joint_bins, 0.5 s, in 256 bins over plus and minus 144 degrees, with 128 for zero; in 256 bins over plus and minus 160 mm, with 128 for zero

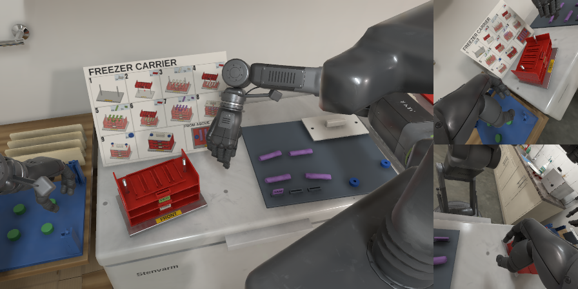R joints 82 32 -87 73 121 -85 -88, 462 -122 129, -2 -2 -100, -59 80 0, 19, tips 15 22 124, 15 67 125, 7 43 74, -10 40 66, -21 39 59. L joints 99 62 -102 93 107 -50 -22, 514 282 193, 0 -1 -100, -68 73 -1, 31, tips 15 -24 124, 23 -70 125, 6 -70 125, -10 -40 66, -21 -39 60. Torso joints 355. Base. Camera -43 246 782, 61 -39 -69, -54 -84 0

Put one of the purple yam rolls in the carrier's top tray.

126 135 127 131 125 119 109 26 128 132 128 128 126 128 128 128 128 127 128 128 128 129 128 128 128 128 128 128 128 128 84 128 128 128 128 128 128 128 128 128 128 128 128 128 128 128 127 128 128 128
